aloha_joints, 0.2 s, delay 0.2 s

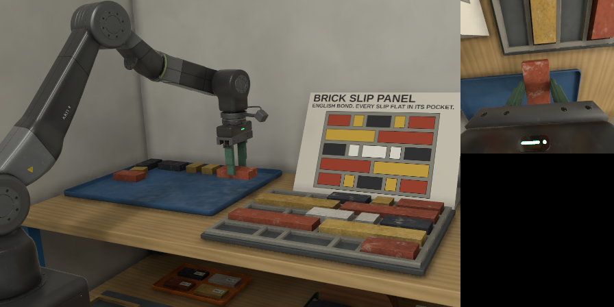R joints 15 49 60 0 72 -105, 639 -220 97, -1 0 -100, -100 1 1, 50. Torso joints 429. Base. Camera -540 -918 440, 83 51 -22, 51 -86 -6
[0.259, 0.848, 1.040, 0.003, 1.258, -1.824, 0.45, 0.429, 0.000, 0.000, 0.000]

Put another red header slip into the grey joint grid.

[0.381, 0.992, 0.791, 0.002, 1.355, -1.937, 0.36, 0.429, 0.000, 0.000, 0.000]
